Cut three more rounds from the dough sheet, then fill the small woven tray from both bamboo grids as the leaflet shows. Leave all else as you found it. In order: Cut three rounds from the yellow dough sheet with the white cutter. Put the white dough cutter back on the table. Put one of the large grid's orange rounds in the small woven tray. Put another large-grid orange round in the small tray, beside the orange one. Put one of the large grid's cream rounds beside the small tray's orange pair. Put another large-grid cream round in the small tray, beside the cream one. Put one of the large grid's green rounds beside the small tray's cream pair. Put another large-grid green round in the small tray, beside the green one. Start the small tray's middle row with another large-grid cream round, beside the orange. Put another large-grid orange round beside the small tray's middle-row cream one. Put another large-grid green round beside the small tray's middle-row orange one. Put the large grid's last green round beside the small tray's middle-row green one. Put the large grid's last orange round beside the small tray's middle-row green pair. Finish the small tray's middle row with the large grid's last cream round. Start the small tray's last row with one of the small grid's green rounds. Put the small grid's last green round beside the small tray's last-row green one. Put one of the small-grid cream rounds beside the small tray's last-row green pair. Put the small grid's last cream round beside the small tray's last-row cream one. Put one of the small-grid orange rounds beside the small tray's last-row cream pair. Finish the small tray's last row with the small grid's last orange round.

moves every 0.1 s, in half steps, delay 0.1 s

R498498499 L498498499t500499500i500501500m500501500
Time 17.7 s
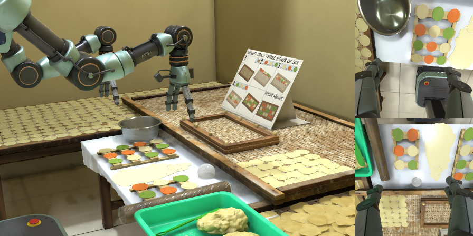C516 R498602636500600500456500590126t500425646i512574647m488574647e431559596 L431607720500600500544500410126t500575645i512426647m488426647e363574687

R495498493 L498500499500498500500t500491500i500509500m500509500
R489500482501500498500 L498504499500492500500t500488500i500512500m500512500
R482502467503500495500 L497512496500486500500t500489500i500511500m500511500
R474502453504500493500 L496518495502480501500t500492500i500511500m500511500
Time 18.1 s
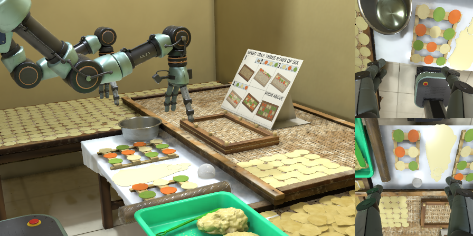C516 R497602633502600501456500590126t500425646i512574647m488574647e428562594 L431609720500600500549500413109t500564646i512437647m488437647e363575687

R464504437504500493500 L494524494502474501500t500493500i500511500m500511500
R455506424503500490500 L494528494500468500500t500494500i500511500m500511500
R452508418504500489500 L494530494500466500500t500494500i500511500m500511500
R451508415506500490500 L494530494502464501500t500494500i500504500m500504500
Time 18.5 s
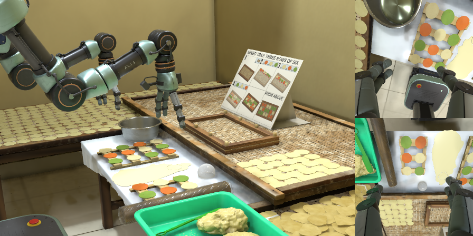C516 R488604617509600504456500590126t500425646i512574647m488574647e416574582 L430615719499600500567501426089t500556646i512450647m488450647e361576685

R455508420505500491500 L493530492502466501500t500493500i500504500m500504500
R460508427505500491500 L495528493500468500500t500492500i500503500m500503500
R466504442502500492500 L496522495501474498500t500501500
R472504452501500494500 L497518498503480499500t500492500i500511500m500511500
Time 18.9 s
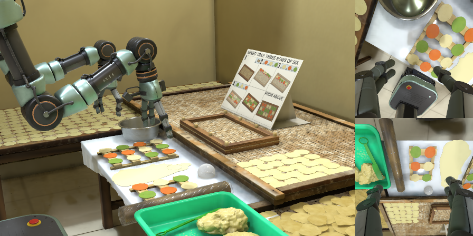C516 R480605602516598508456500590126t500425646i512574647m488574647e405580565 L429621718499600500582501443078t500549646i512454647m488454647e359577683

R480502466502500497500 L497512498500486500500t500497500i500501500m500501500
R488502477 L497508498500490500500t500496500i500503500m500503500
R493500487 L497504501500494500500i500496500m500496500
L498500499
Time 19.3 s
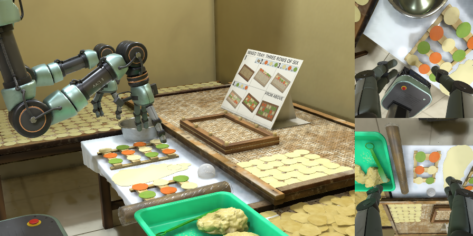C516 R477606597518598509456500590126t500425646i512574647m488574647e402581557 L428624717498600501587502450071t500546646i512458647m488458647e359577682

R498498499
hold
R498498499501500498500
hold
hold
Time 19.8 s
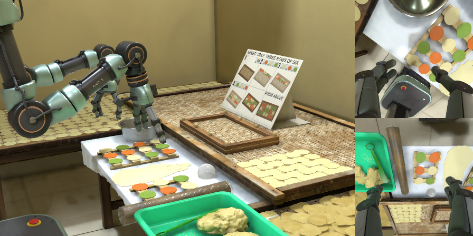C516 R477606597518598509456500590126t500425646i512574647m488574647e402581557 L428624717499600501587502450073t500546646i512455647m488455647e359577682

L498496499
hold
hold
hold
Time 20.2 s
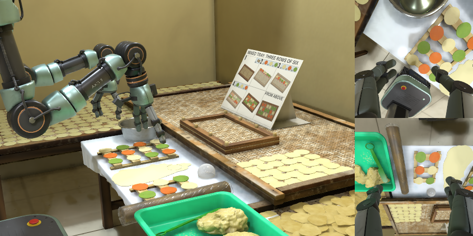C516 R477606597518598509456500590126t500425646i512574647m488574647e402581557 L428623717499600501587502450073t500546646i512455647m488455647e359577682

B502499496
B507497486
B514495472
B521492458
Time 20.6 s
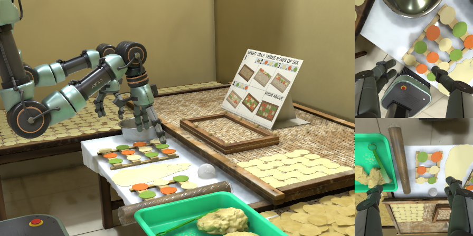C516 R479606591519598508460500592126t500425646i512574647m488574647e403581555 L436623714499600500585501447073t500546646i512455647m488455647e365577682

B527489447
B532486438
B535484430
B536484427
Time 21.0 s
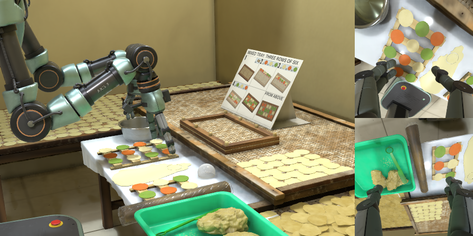C516 R489606568520598505477500597126t500425646i512574647m488574647e407581546 L469623696499600501573501432073t500546646i512455647m488455647e393577677

B536484426
B535484428
B533485432
B530487439
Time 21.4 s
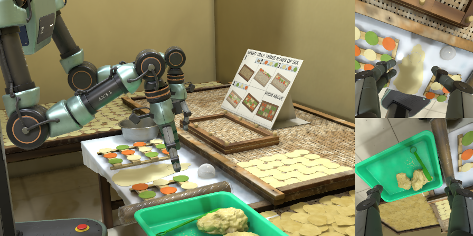C516 R494606538520598500498500600126t500425646i512574647m488574647e410581534 L502623668499600501557502418073t500546646i512455647m488455647e424577666

B525490449
B519492461
B512495475
B505498489
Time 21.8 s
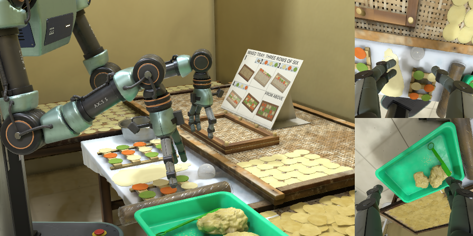C516 R494606521520598498510500599126t500425646i512574647m488574647e410581527 L518623649499600502547502412073t500546646i512455647m488455647e440577656

hold
hold
hold
hold
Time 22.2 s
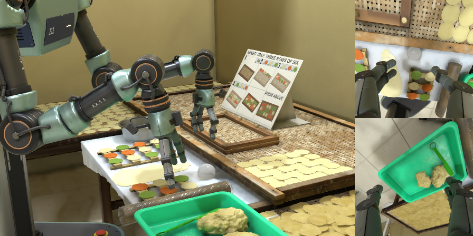C516 R494606521520598498511500599126t500425646i512574647m488574647e409581527 L518623649499600501546502411073t500546646i512455647m488455647e440577656

hold
hold
L499512502
L499528502
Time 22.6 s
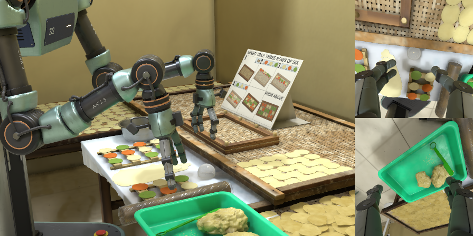C516 R494606521520598498511500599126t500425646i512574647m488574647e410581527 L518624649499600501547502411073t500546646i512455647m488455647e440577656

L497552501
L498568499
L500580500
L499588502
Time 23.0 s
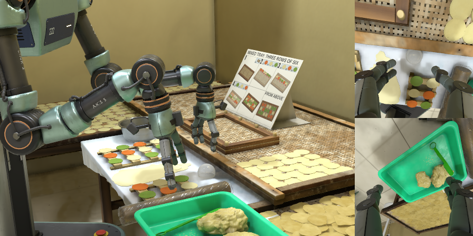C516 R494606521520598498511500599126t500425646i512574647m488574647e410581527 L518639649499600501547502411073t500546646i512455647m488455647e440577656

L499580502
L500570500
L498558499
L498544499
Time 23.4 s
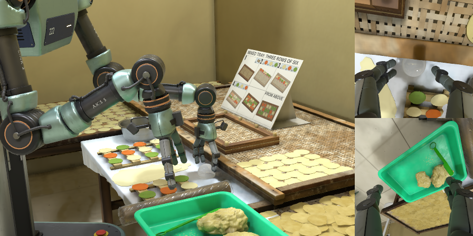C516 R494606521520598498511500599126t500425646i512574647m488574647e410581527 L518654649498600501547502411073t500546646i512455647m488455647e442576655

L500530500
L500516500
L497508501
hold
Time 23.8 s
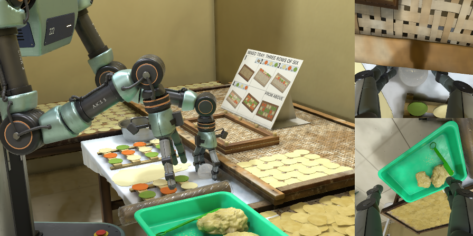C516 R494606521520598498511500599126t500425646i512574647m488574647e410581527 L518659649499600501546501411073t500546646i512455647m488455647e443576655

Lt500501500
Lt500501499
L497500501t500497500i500504500m500504500
L496490503t500496500i500505500
L495480502t500495500m500505500
L497482501t500495500i500505500m500505500
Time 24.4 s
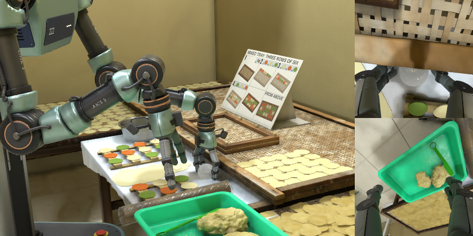C516 R494606521520598498511500599126t500425646i512574647m488574647e410581527 L518658649499600501546502411068t500543646i512459647m488458647e442576655

Lt500495500i500505500m500505500
Lt500495500i500505500m500505500
Lt500495500i500505500m500505500
Lt500495500i500505500m500505500
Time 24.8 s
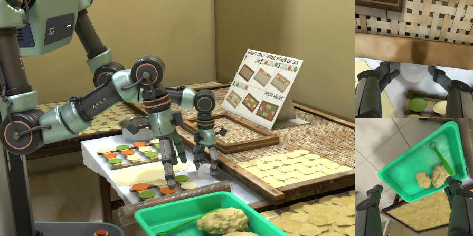C516 R494606521520598498511500599126t500425646i512574647m488574647e410581527 L518656649499600501546502411057t500538646i512464647m488464647e442576655

Lt500495500i500505500m500505500
Lt500500499i500506500m500501500
L497498501t500495499i500504499m500504499
L491492504t500486497i500509498m500510498
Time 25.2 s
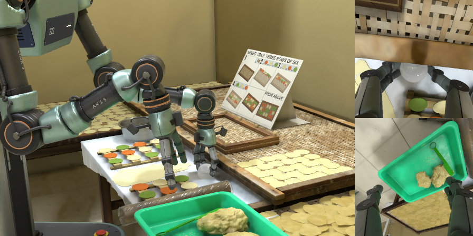C516 R494606521520598498511500599126t500425646i512574647m488574647e410581527 L518656649499600501546502411053t500537645i512468647m488466647e442577655

L479484509t500477494i500514496m500516496
L460480514t500476493i500516496m500517496
L440480521i500518496m500518496
L422482529t500477494
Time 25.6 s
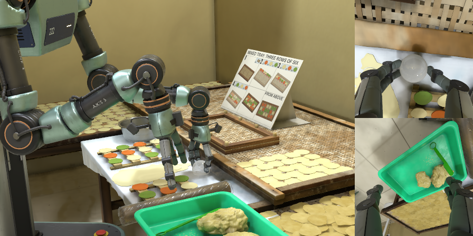C516 R494606521520598498511500599126t500425646i512574647m488574647e410581527 L510653652499600501547501411049t500534645i512468647m488467647e432579658

L411484533
L403486535
L403490535
L408494533
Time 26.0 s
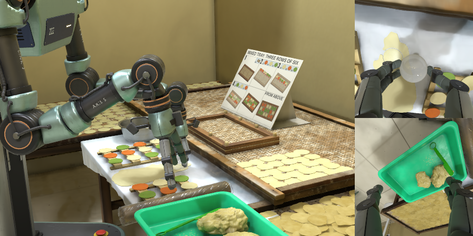C516 R494606521520598498511500599126t500425646i512574647m488574647e410581527 L489650659499600501547501411049t500533645i512468647m488467647e412581667

L423498528
L436502524
L448506519
L466508511
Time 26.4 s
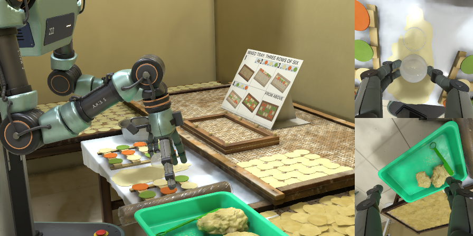C516 R494606521520598498511500599126t500425646i512574647m488574647e410581527 L475650664499600501546501411049t500533645i512468647m488467647e398578675

L480510507
hold
hold
hold
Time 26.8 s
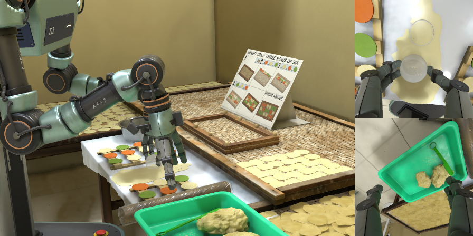C516 R494606521520598498511500599126t500425646i512574647m488574647e410581527 L473652665499600501546501411049t500533645i512468647m488467647e396577676

L498508499
L498518499
L498518499
L500516500
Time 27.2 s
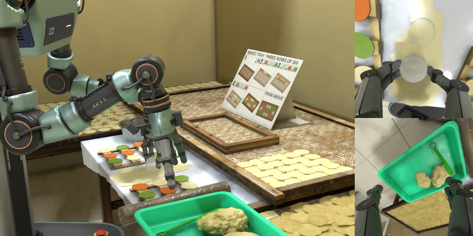C516 R494606521520598498511500599126t500425646i512574647m488574647e410581527 L473655665499600501547502411049t500533645i512468647m488467647e397578675

L500516500
L500516500
hold
hold
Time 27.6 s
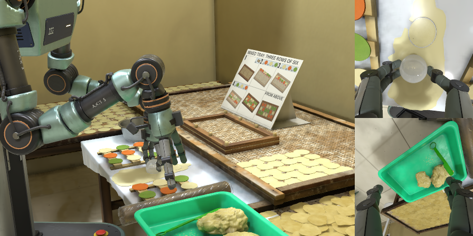C516 R494606521520598498511500599126t500425646i512574647m488574647e410581527 L473657665499600502546502411049t500533645i512468647m488466646e398578674

L497502501
L496492500
L491484500
L484476496
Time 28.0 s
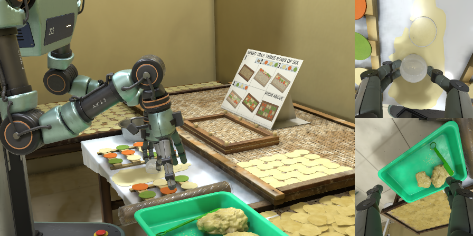C516 R494606521520598498511500599126t500425646i512574647m488574647e410581527 L472655665499600501546502411049t500533645i512468647m488467647e396578675

L465474492
L447476489
L434486486
L431498484
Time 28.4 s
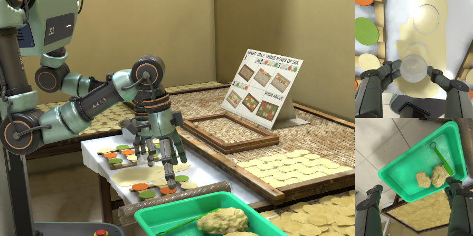C516 R494606521520598498511500599126t500425646i512574647m488574647e410581527 L462651663499600501546501411049t500533645i512468647m488467647e386575675

L441514487
L459524491
L480524495
L491520500
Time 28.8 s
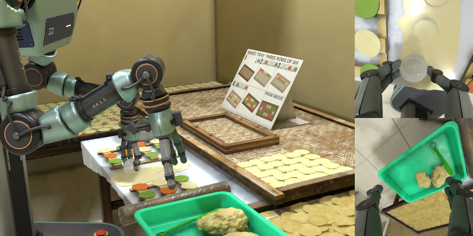C516 R494606521520598498511500599126t500425646i512574647m488574647e410581527 L453655661499600501546502411049t500533645i512468647m488467647e379573672

L497516501
L498514499
L498512499
hold
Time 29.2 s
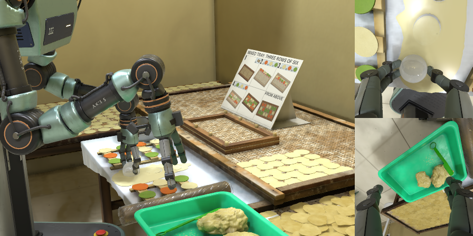C516 R494606521520598498511500599126t500425646i512574647m488574647e410581527 L453657661499600502546502411049t500533645i512468647m488466646e379573671

L498502499
L498492499
L501486498
L506480494
L517480482
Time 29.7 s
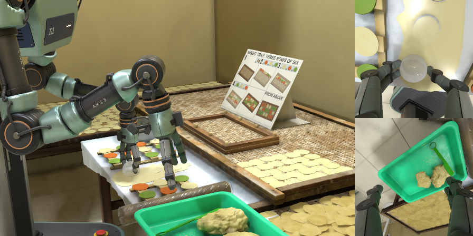C516 R494606521520598498511500599126t500425646i512574647m488574647e410581527 L453655661499600501546502411049t500533645i512468647m488467646e379573671

L533482470
L541492463
L544500458
L538508464
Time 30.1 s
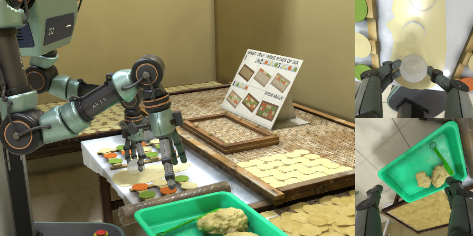C516 R494606521520598498511500599126t500425646i512574647m488574647e410581527 L460653654499600501546502411049t500533645i512468647m488467646e385577662

L529514473
L515516485
L506516494
L501514498
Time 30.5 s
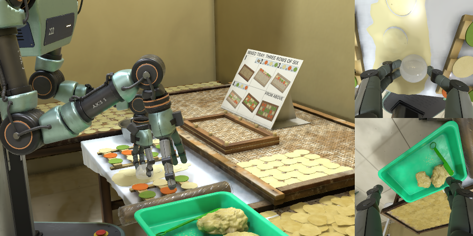C516 R494606521520598498511500599126t500425646i512574647m488574647e410581527 L466656649499600501546502411049t500533645i512468647m488467646e390579657

L500514500
hold
L497510501
hold
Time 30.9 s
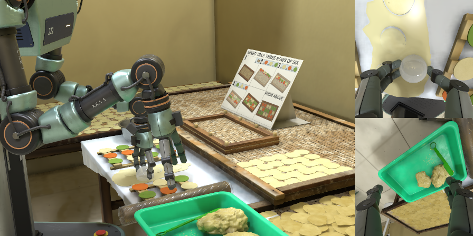C516 R494606521520598498511500599126t500425646i512574647m488574647e410581527 L466657649499600502546502411049t500533645i512468647m488466646e390579657

hold
L497502501
L499492502
L504484500
L512476500
L531472501
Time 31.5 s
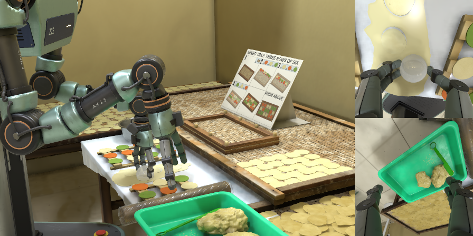C516 R494606521520598498511500599126t500425646i512574647m488574647e410581527 L467655649499600501546502411049t500533645i512468647m488467646e390579657

L552472502
L573478500
L585484500
L596488501
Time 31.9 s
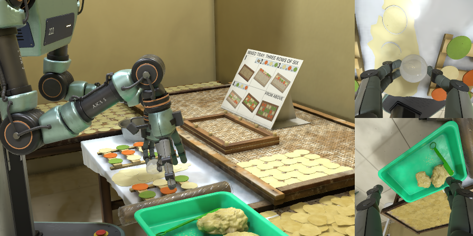C516 R494606521520598498511500599126t500425646i512574647m488574647e410581527 L479650649499600501546502411049t500533645i512468647m488467646e404581657

L598494500
L601500499
L597504499
L587510500
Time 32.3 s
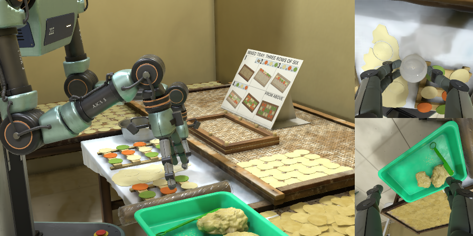C516 R494606521520598498511500599126t500425646i512574647m488574647e410581527 L501649649499600501546502411049t500533645i512468647m488467646e426581656

L571516501
L556518499
L541520500
L525520500
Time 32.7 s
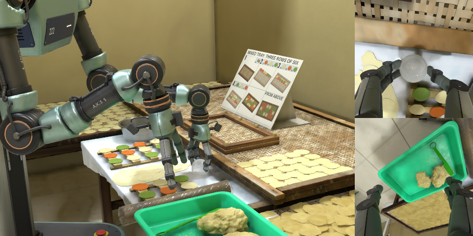C516 R494606521520598498511500599126t500425646i512574647m488574647e410581527 L515653649498600501547502411049t500533645i512468647m488467646e440577655

L509516500
hold
L500500500
hold
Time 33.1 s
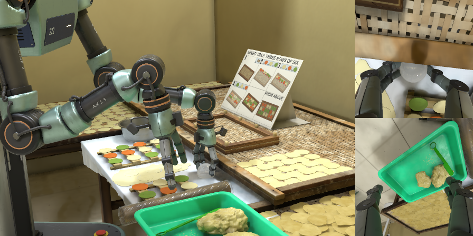C516 R494606521520598498511500599126t500425646i512574647m488574647e410581527 L518656649499600501546502411049t500533645i512468647m488467646e442576655

hold
Lt500483496i500514496m500514497
Lt500494499i500505499m500505499
Lt500501500i500499500m500499500
Lt500502500i500498500m500498500
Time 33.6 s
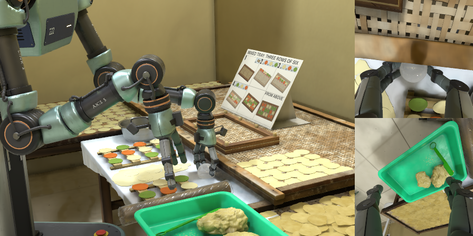C516 R494606521520598498511500599126t500425646i512574647m488574647e410581527 L518656649499600501546502411051t500535645i512467647m488466647e442576655

Lt500503500i500497500m500497500
Lt500504500i500496500m500496500
Lt500507500i500492500m500493500
hold
Lm500496500
